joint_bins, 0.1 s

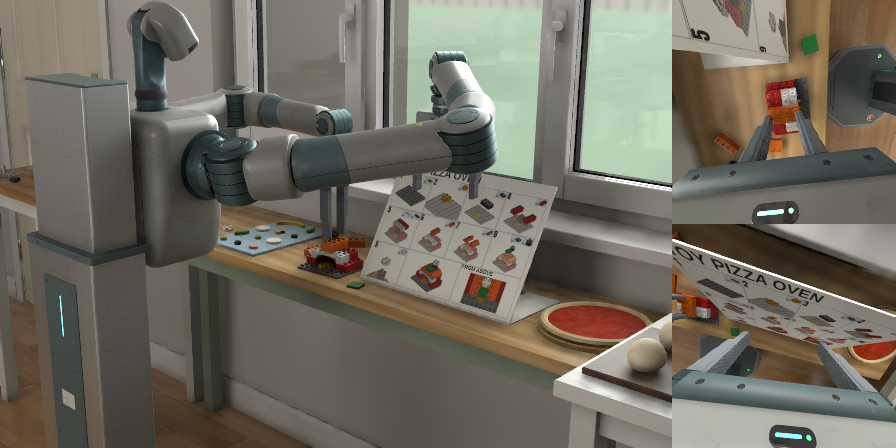R joints 107 60 -86 107 -76 105 -139, 542 -374 242, 0 0 -100, 13 -99 0, 128. L joints 94 9 -92 102 93 -88 6, 515 -69 94, 0 0 -100, -100 -5 0, 43. Torso joints 559. Base. Camera -1018 -1534 692, 70 67 -26, 69 -72 0

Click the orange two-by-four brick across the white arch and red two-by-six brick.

128 128 128 128 128 128 128 255 126 128 127 128 126 129 128 85 128 128 128 128
